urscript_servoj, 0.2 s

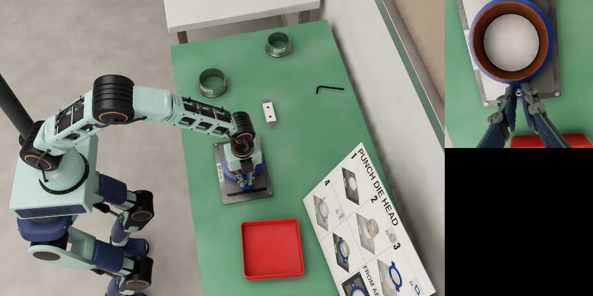R joints 16 42 19 94 -18 47 89, 562 -22 66, 0 -1 -100, 98 21 0, 11. Torso joints 340. Base. Camera 561 -768 1446, -4 53 -85, 100 -5 -8
servoj([0.2761, 0.7270, 0.3302, 1.6489, -0.3095, 0.8148, 1.5492])
rq_move(235)
set_torso([0.340])
set_base([0.000, 0.000, 0.0000])

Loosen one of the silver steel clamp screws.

servoj([0.3538, 0.7484, 0.4400, 1.6475, -0.4051, 0.8399, 1.1117])
rq_move(242)
